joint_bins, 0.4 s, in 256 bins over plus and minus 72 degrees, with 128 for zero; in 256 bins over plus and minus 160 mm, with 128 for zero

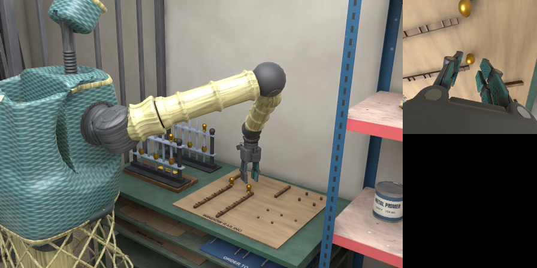R joints 115 39 35 103 -75 -50 -16, 733 -274 84, 0 0 -100, 91 -43 0, 40. Torso joints 775. Base. Camera -709 -1331 915, 69 65 -33, 69 -73 0

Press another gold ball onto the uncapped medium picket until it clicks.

123 126 126 126 126 133 129 91 128 128 128 128
